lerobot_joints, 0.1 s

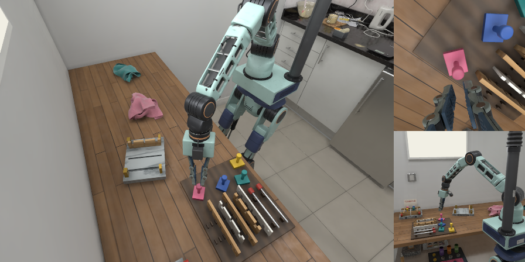R joints -27 47 -8 80 19 43 -37, 615 273 127, 14 19 -97, -72 69 3, 16. Torso joints 403. Camera 855 566 765, -42 -55 -72, -80 60 2
{"j1.pos": -26.8, "j2.pos": 47.1, "j3.pos": -7.8, "j4.pos": 79.5, "j5.pos": 19.1, "j6.pos": 43.2, "j7.pos": -36.8, "grip.pos": 12, "t1.pos": 403.5}

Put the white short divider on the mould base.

{"j1.pos": -26.2, "j2.pos": 49.2, "j3.pos": -2.3, "j4.pos": 75.6, "j5.pos": 18.2, "j6.pos": 44.3, "j7.pos": -44.9, "grip.pos": 12, "t1.pos": 403.5}
